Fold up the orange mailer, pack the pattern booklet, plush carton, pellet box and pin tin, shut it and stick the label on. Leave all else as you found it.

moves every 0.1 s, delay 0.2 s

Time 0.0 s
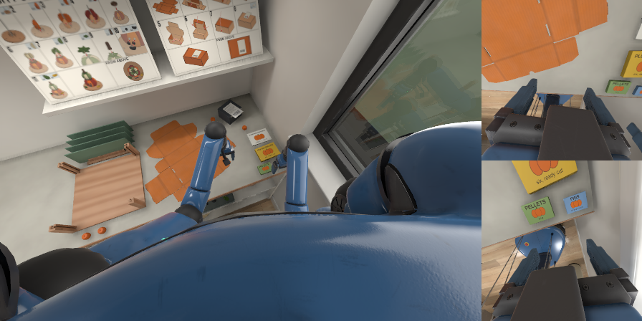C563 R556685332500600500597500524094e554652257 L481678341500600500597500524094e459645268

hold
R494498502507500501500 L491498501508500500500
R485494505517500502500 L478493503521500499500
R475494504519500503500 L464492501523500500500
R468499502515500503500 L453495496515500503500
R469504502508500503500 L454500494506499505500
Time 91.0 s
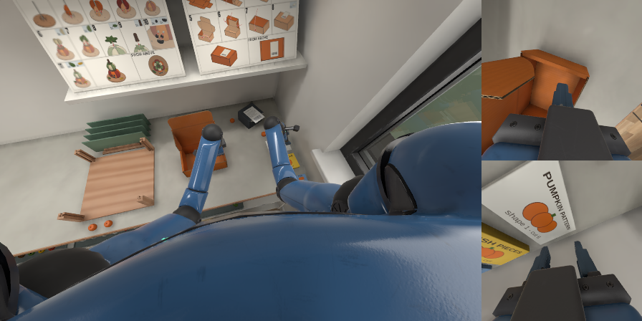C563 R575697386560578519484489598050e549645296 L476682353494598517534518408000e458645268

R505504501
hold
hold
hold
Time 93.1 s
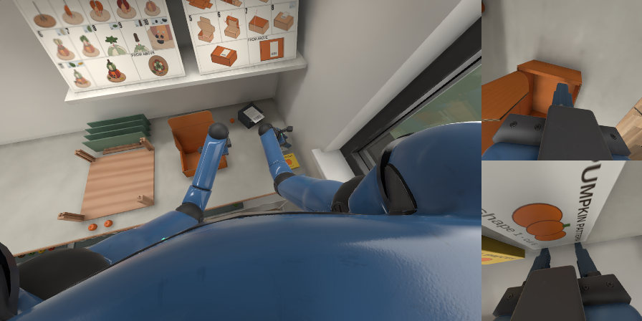C563 R570704385567572518475499597050e546644298 L479682353494598517529518406000e460644270

R456503488
R462503489
R472502492
R486495496
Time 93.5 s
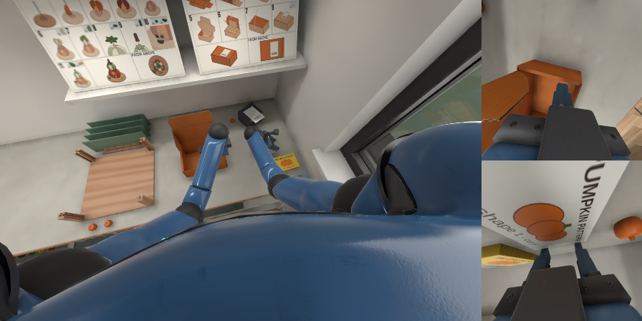C563 R551705380567572518475499597050e540644297 L479682353495598517529518406000e460644270

R498486499
R502486500 L500499500
hold
hold
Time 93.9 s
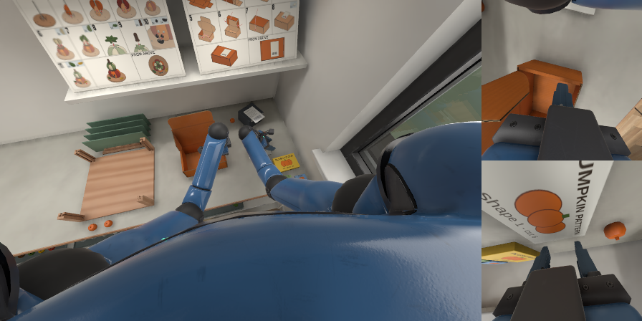C563 R549700379567572518474500597050e540644295 L479682353495598517529517406000e460644269

hold
R501497501498499511460 L517503505501501500500
R502495501497499523460 L534508511502501500500
R503497499497499527460 L544516515501502500500
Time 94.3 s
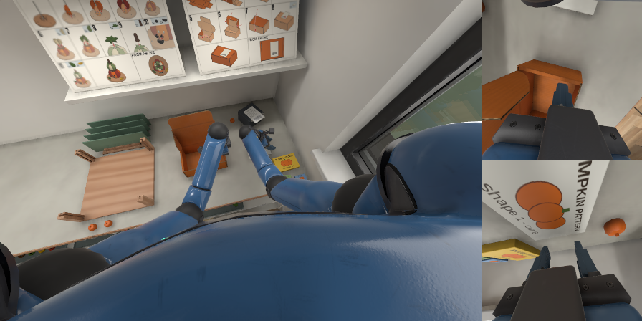C563 R550699379558580517474499596050e542645295 L485683355495598518529518406000e462644270

R503500499497498527500 L546523519500502498500
R503501500497498527460 L541528521498502497500
R502502500497499527473 L533530521497502496500
R500506500498499526500 L522529516497502496500
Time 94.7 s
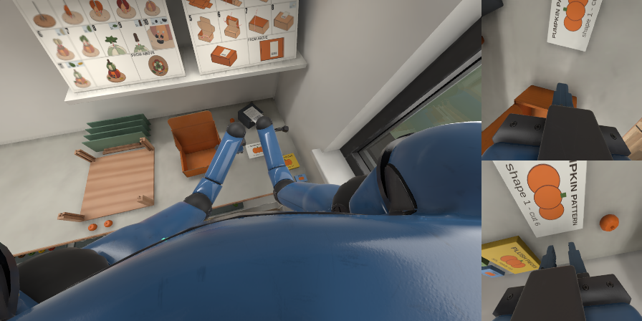C563 R550699379520597513473493596009e548647292 L502694364497599516526516405000e469638280

R499509500498499523500 L512524509497502497500
R500505499499499514500 L505514503
hold
hold
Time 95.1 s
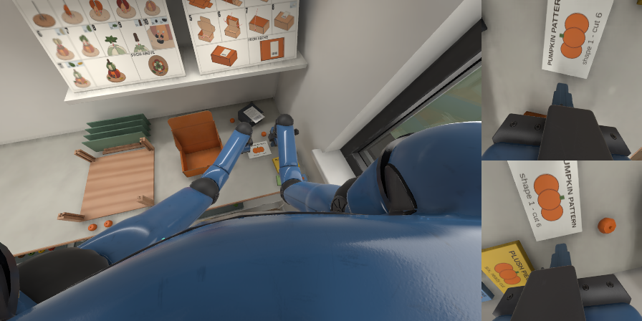C563 R551702379493599511475488596000e554646292 L507702367501599512525512404000e474631288

hold
hold
R500501500
R500505500 L501504500500499500500
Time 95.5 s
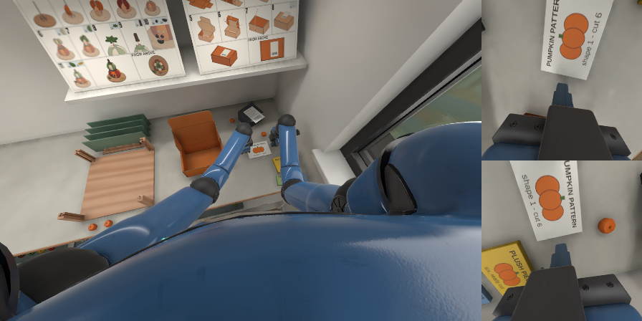C563 R551702379493599511475488596000e554647292 L507702367501599513525512404000e474631288

R499513498 L501511498
R498516498499499500500 L502514498
R497513498 L502512499
R496507499 L504507501
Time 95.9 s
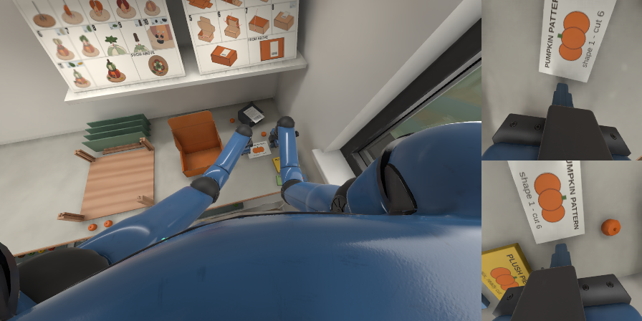C563 R550707378493599510474488596000e554647292 L507706366501599513526512404000e474630288

R493504498 L507503502
R491504497500500501500 L509502503
L506502502
hold
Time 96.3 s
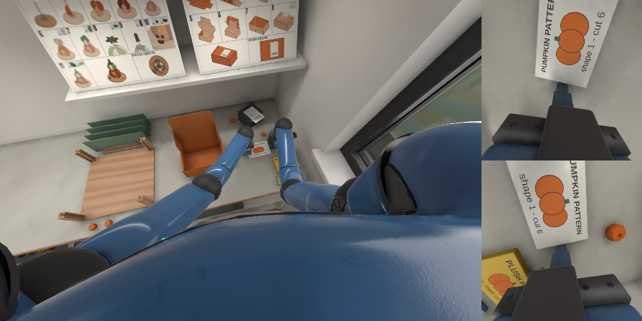C563 R549708378494599511474488596000e553647292 L509708367500599512526512404000e476628291

hold
R496500499499500503500 L503498502501500497500
R496494499 L502492501501500496500
R494482496499499503500 L500480498
R491473492500499502500 L497471494502500499500
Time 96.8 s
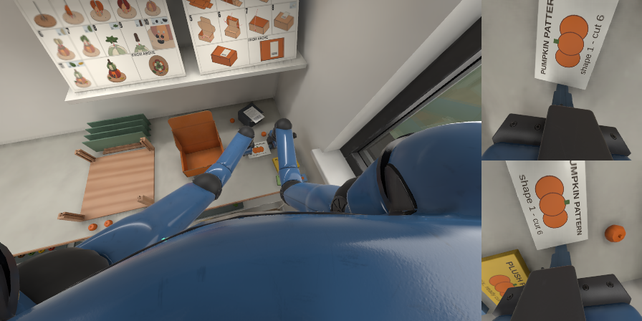C563 R548707377492599511474488596000e553647291 L509707367502599513526512404000e475629289

R486472488 L492471489
R482474485500499502500 L488474486
R479477484501499502500 L484477486501500499500
R476480484 L482479486502500499500
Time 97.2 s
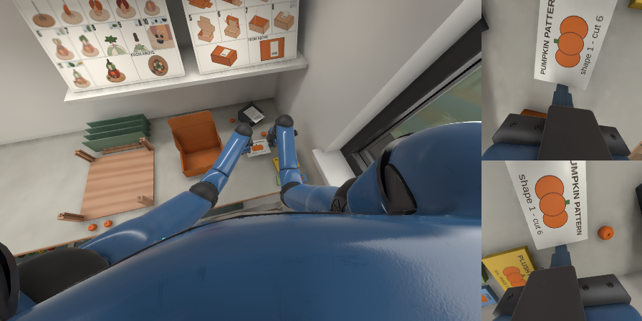C563 R544695374491599511474487596000e553648288 L505695363502599514526513404000e470636282

R474483485 L480481486
R473484485500499502500 L479483486501500499500
R472485485 L477485487501500499500
R470486486501499502500 L476486488501500499500
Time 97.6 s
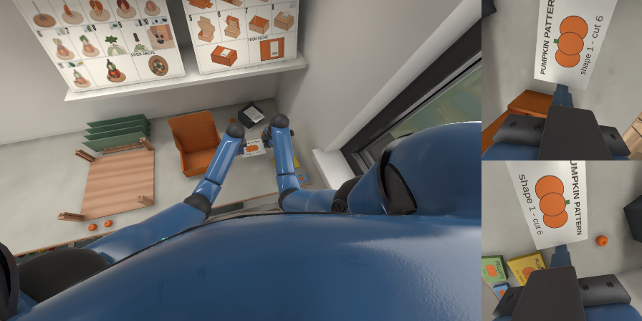C563 R534687367491599513473485595000e551649283 L495687356502599516527515405000e465642273

R469488487 L475487489502500499500
R468489488500499502500 L474489490
R467490490500499502500 L473491491501500499500
R467492490501499502500 L472492491501500500500
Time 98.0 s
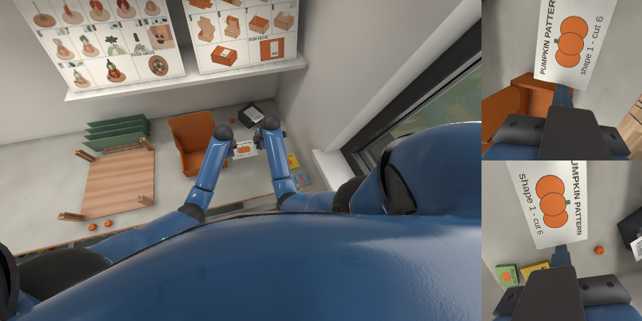C563 R522682362490598514473483595000e548650280 L483682351502598518527517405000e459646267

R466493491 L472493492502500500500
R466495492501499502500 L471494493
R466496493 L471495494501500499500
R466496493 L471497494502500499500
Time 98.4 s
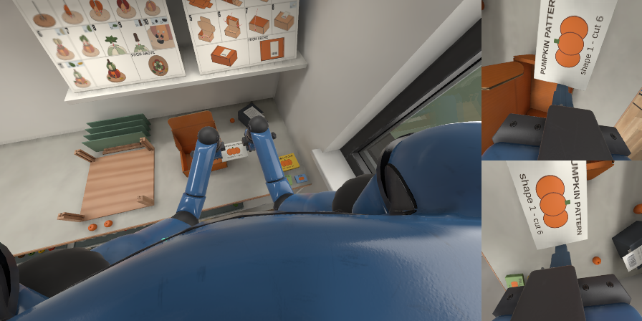C563 R508679358489598516473481594000e545650280 L469679347501598520527519406000e454648261

R465497494501499502500 L470498494
R465499494 L470499495502500500500
R465500494501499502500 L470500495
R465500495 L470501496502500499500
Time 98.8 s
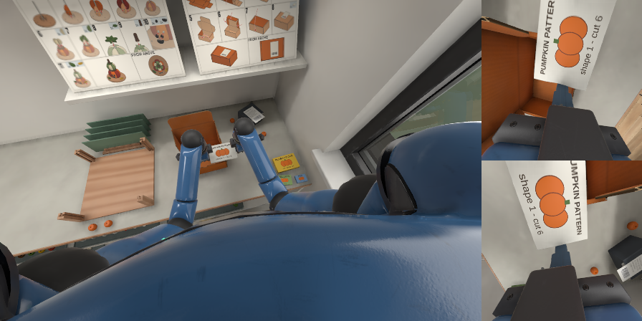C563 R495679356489598517472480594000e541649282 L456679344501598522528521406000e451649256

R465501495501499503500 L470502496
R466504496 L471504497502500500500
R469506499502499502500 L474506500
R474507501 L479508502502500500500
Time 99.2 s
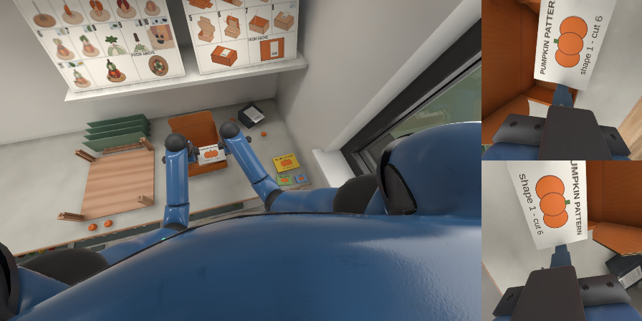C563 R482680354487597519472478594000e536647283 L443680342501597523528522407000e448650253

R484505501 L489505502
R492500500
L502499500
hold
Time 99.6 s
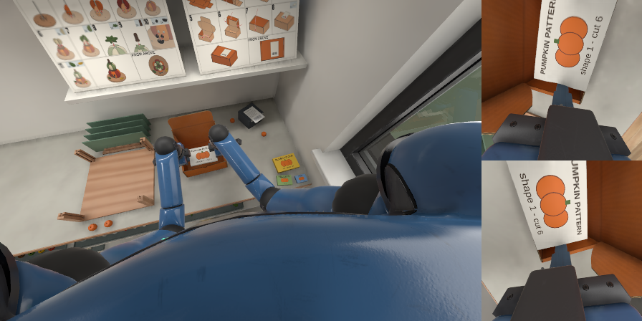C563 R474683354487597520472477593000e533646285 L436682342501597525528524407000e447650253

hold
R497499499 L502500500
R497503500502500502500 L502504501502500500500
R496513503506500503500 L501514504506500501500
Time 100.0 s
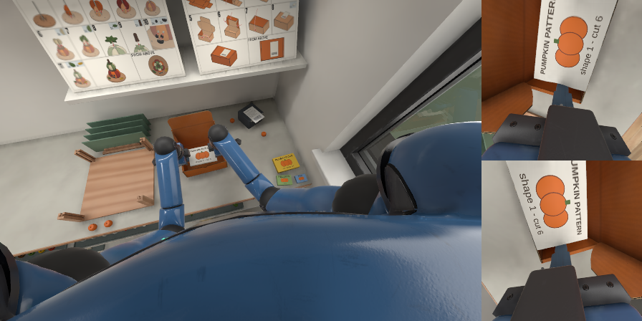C563 R474683354486597520472477593000e533646285 L435682342500597525528524407000e446650253

R495524504508499504500 L500524505509501501500
R495531503507499503500 L500531504508501501500
R496534501505500502500 L501534503505500501500
R497532500501500500500 L502533502501500500500
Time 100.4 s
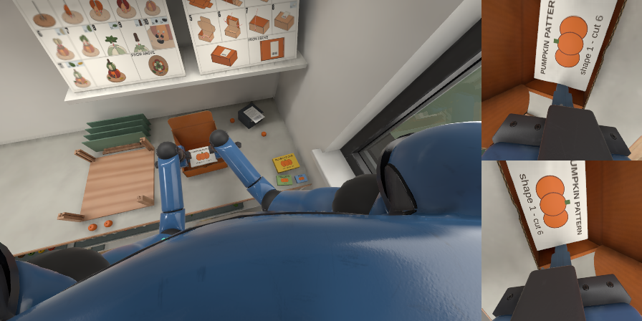C563 R473691356484595528472468591000e536648280 L434690344498594533527532409000e447651246

R497527500496500499500 L502528502496500500500
R497520501491500496500 L502521502490500499500
R498513502490501495500 L501514502488499499500
R501505502495501495500 L498506501492499501500
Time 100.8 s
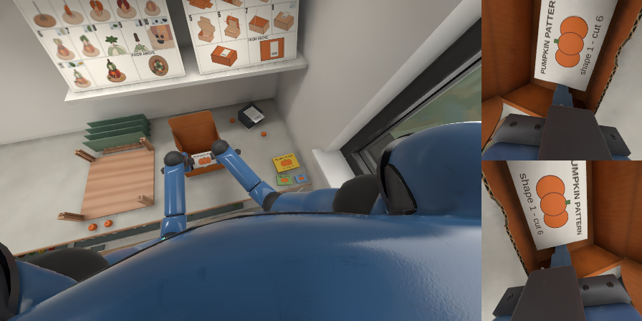C563 R473705357488596525472473592000e534647283 L434705345497596528528528408000e447651249

R503502501499501496500 L497501499497499503500
R503501500
hold
hold
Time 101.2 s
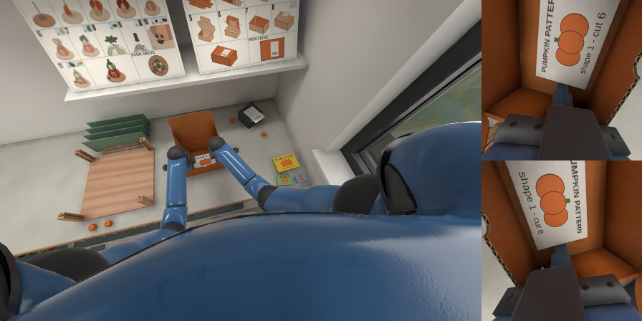C563 R474707357494598520472479594000e531646286 L433707345494598521529522407000e447650253

hold
R500487497508500502500 L501487497508500502500
R501472494514499504500 L502471494514500504500
R503455489 L503454490508500503500
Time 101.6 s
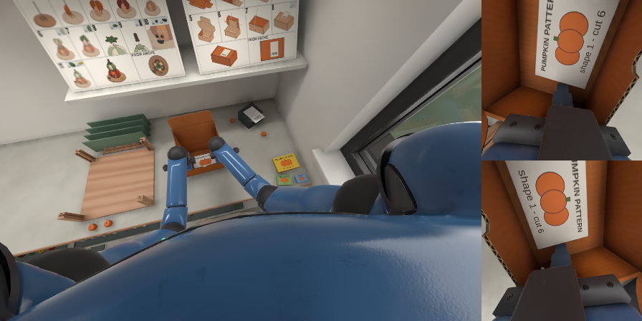C563 R474705356493597525472474593000e533647283 L434705344493596525528526408000e448651249

R504446488499503500540 L503447488499500500500
R505461493493514504540 L501463493
R507482499492526509540 L498484500498500499500
R511492501491532510540 L496493502
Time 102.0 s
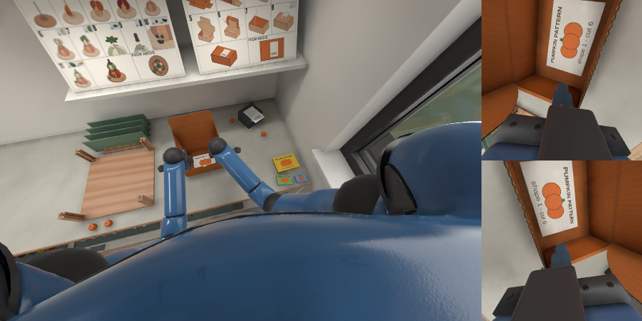C563 R475686353490595529482470594000e535648281 L434686341491595531528532409000e448651247

R516493500491533510540 L495494499499500500500
R521494497492533509540 L493495497499500500500
R524496496492533508540 L492495497499500500500
R525497498491533508539 L490496497499500500500
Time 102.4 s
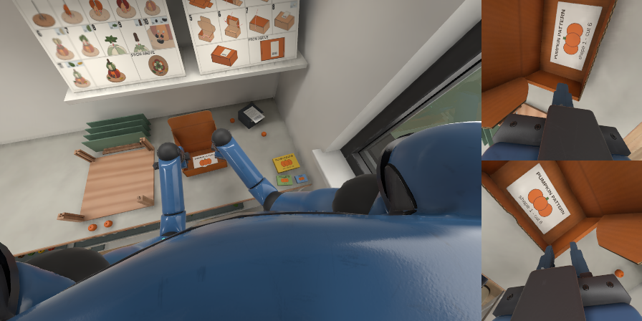C563 R481683352488597522527482594048e538649280 L433683340491595529528530409000e448651247

R526499499491533508500 L489497498
R528501500491533507500 L488498499499500500500
R530502500491533506500 L488498498
R532503499491533505500 L488498497499500500500
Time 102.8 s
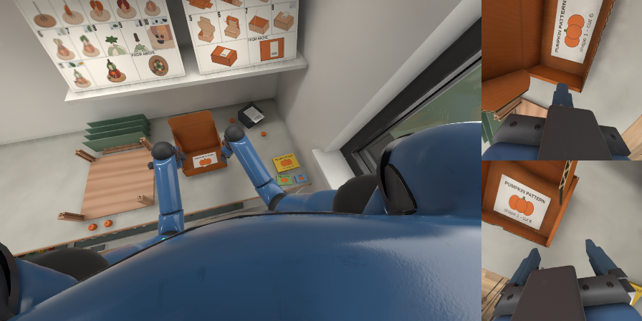C563 R493682352486598515572499570094e543650279 L428682339492596528528529408000e447651248

R534503498490533505500 L489498497
R536504498490533504500 L490498498499500500500
R538506499490533503500 L490499498
R539507500491533503500 L490499498
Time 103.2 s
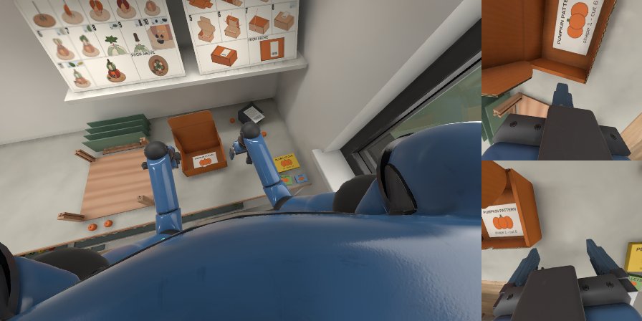C563 R507683351484598508596514524094e548651276 L423681338492596527528528408000e446651249

R541508499491533502500 L491499498499499499500
R544509499490533502500 L492499498
R547510500490534501500 L493499498
R550511499490534500500 L493499499
